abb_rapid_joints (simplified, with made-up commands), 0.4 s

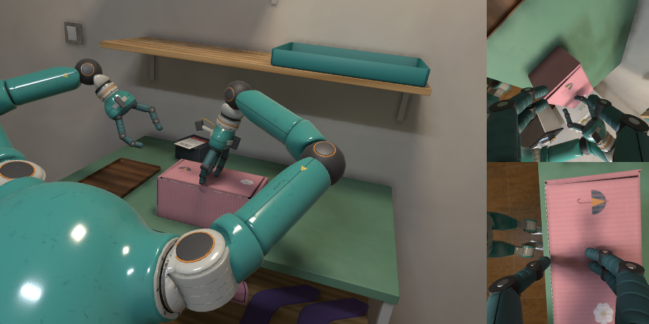R joints 139 52 -73 90 120 -91 63, 488 -1 149, -11 24 -96, 98 17 -6, 54, tips 0 -35 145, 12 33 146, -12 39 146. L joints 125 104 -65 110 -45 67 5, 499 217 208, 26 -67 -69, 75 -30 58, 59, tips 0 39 145, 12 -38 147, -12 -38 146. Torso joints 278. Base. Camera -338 -497 595, 83 40 -38, 46 -88 9
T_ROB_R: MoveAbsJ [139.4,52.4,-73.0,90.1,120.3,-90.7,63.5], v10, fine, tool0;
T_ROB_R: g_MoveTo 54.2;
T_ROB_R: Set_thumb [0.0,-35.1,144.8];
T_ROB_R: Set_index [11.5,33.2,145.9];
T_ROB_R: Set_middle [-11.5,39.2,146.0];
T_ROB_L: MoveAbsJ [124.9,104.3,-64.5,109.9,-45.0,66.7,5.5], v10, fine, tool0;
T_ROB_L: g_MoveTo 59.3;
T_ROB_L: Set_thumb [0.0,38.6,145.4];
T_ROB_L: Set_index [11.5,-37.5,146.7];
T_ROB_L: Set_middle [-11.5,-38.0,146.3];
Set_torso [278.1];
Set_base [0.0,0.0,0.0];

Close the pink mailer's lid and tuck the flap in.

T_ROB_R: MoveAbsJ [138.3,51.4,-73.1,88.0,122.2,-92.0,62.9], v30, fine, tool0;
T_ROB_R: g_MoveTo 59.8;
T_ROB_R: Set_thumb [0.0,-39.2,145.3];
T_ROB_R: Set_index [11.5,37.8,146.2];
T_ROB_R: Set_middle [-11.5,37.5,146.5];
T_ROB_L: MoveAbsJ [124.9,104.3,-64.6,109.9,-45.0,66.6,5.5], v10, fine, tool0;
T_ROB_L: g_MoveTo 59.9;
T_ROB_L: Set_thumb [0.0,38.5,145.5];
T_ROB_L: Set_index [11.5,-37.9,146.7];
T_ROB_L: Set_middle [-11.5,-38.4,146.4];
